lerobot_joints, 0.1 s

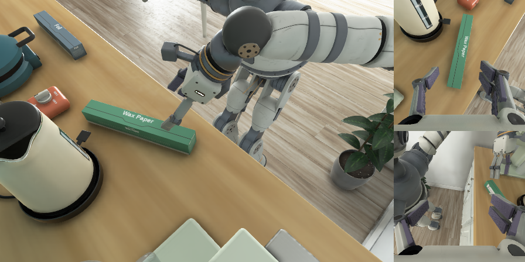R joints 147 62 104 111 -30 -76 147, 283 -100 1134, -2 79 -61, 99 11 11, 120. L joints -20 135 -118 92 134 65 -14, 483 143 1043, 31 -50 -81, -81 -59 5, 86. Torso joints 386. Camera 675 460 1449, -36 -47 -81, -74 68 -6
{"right_j1.pos": 146.5, "right_j2.pos": 61.6, "right_j3.pos": 103.7, "right_j4.pos": 110.7, "right_j5.pos": -30.1, "right_j6.pos": -75.9, "right_j7.pos": 147.4, "right_grip.pos": 100, "left_j1.pos": -20.1, "left_j2.pos": 134.6, "left_j3.pos": -117.6, "left_j4.pos": 91.6, "left_j5.pos": 133.8, "left_j6.pos": 64.8, "left_j7.pos": -14.1, "left_grip.pos": 72, "t1.pos": 385.9}

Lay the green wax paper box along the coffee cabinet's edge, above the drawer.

{"right_j1.pos": 146.4, "right_j2.pos": 61.6, "right_j3.pos": 103.7, "right_j4.pos": 110.7, "right_j5.pos": -30.0, "right_j6.pos": -75.8, "right_j7.pos": 147.3, "right_grip.pos": 100, "left_j1.pos": -28.7, "left_j2.pos": 140.5, "left_j3.pos": -112.7, "left_j4.pos": 87.6, "left_j5.pos": 132.5, "left_j6.pos": 59.6, "left_j7.pos": -18.4, "left_grip.pos": 69, "t1.pos": 385.9}
